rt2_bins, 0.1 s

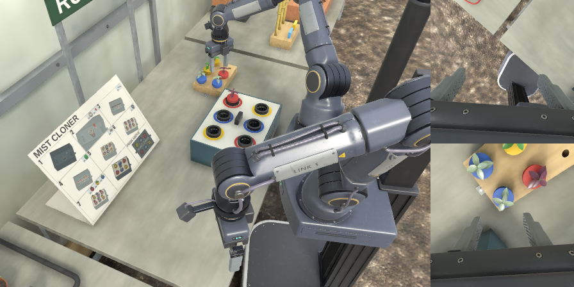R 443 -501 146, 0 0 -100, -71 -71 0, 62. L 320 399 325, 0 0 -100, 35 -94 0, 110. Base. Camera 312 792 1025, 7 -69 -72, -99 -13 3

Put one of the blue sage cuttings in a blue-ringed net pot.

0 129 127 125 128 128 128 111 128 128 128 128 128 128 0 128 128 128
